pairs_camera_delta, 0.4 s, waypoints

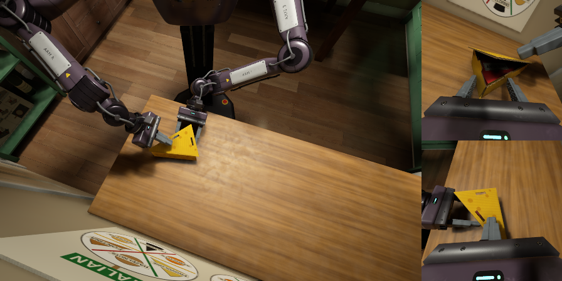R -154 5 699, 58 42 70, -20 91 -38, 0. L -99 -6 774, -27 95 12, -95 -25 -16, 69. Base. Camera 750, 2 -37 -93

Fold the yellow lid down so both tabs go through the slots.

R: position x=+0 y=-1 z=+12 rotation rx=+0.6 ry=+0.5 rz=-0.2 | L: position x=+0 y=+1 z=+0 rotation rx=+0.0 ry=-0.2 rz=-0.2 grip=-1 | base forward=+0 left=+0 turn_left=+0.0
